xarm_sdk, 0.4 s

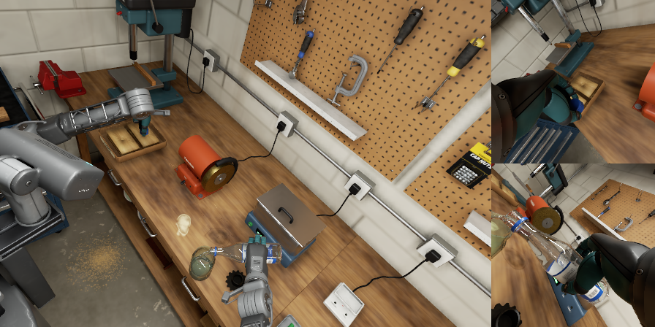R 584 -297 153, 61 12 -78, 62 54 57, 56, tips 15 11 124, 21 81 125, 4 83 125, -12 83 122. L 644 296 244, -2 -1 -100, -62 -79 2, 22, tips 15 -29 124, 24 -67 126, 6 -65 125, -11 -43 56. Base. Camera 82 -360 1002, 67 26 -70, 56 -79 24
right.set_servo_cartesian([584.3, -297.5, 153.4, 144.1, 14.9, 120.6])
right.set_gripper_position(500)
right.move_thumb(15.1, 10.7, 124.4)
right.move_index(21.0, 81.2, 125.3)
right.move_middle(4.0, 83.0, 125.2)
right.move_ring(-12.2, 82.7, 121.5)
left.set_servo_cartesian([644.0, 296.3, 243.5, 179.1, 0.4, -38.0])
left.set_gripper_position(198)
left.move_thumb(15.4, -28.6, 124.2)
left.move_index(24.0, -67.0, 125.5)
left.move_middle(6.2, -65.0, 124.8)
left.move_ring(-10.8, -43.0, 55.6)
base.move(0.0, 0.0, 0.0)

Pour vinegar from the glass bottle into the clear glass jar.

right.set_servo_cartesian([584.8, -297.9, 153.9, 144.2, 14.3, 120.7])
right.set_gripper_position(370)
right.move_thumb(16.6, 58.0, 108.7)
right.move_index(20.3, 56.6, 120.4)
right.move_middle(4.5, 70.0, 123.1)
right.move_ring(-12.1, 76.0, 121.0)
left.set_servo_cartesian([644.3, 296.2, 243.8, 179.1, 0.4, -38.0])
left.set_gripper_position(64)
left.move_thumb(19.4, -59.1, 112.1)
left.move_index(20.8, -46.3, 117.8)
left.move_middle(5.7, -52.2, 119.0)
left.move_ring(-10.8, -43.1, 55.5)
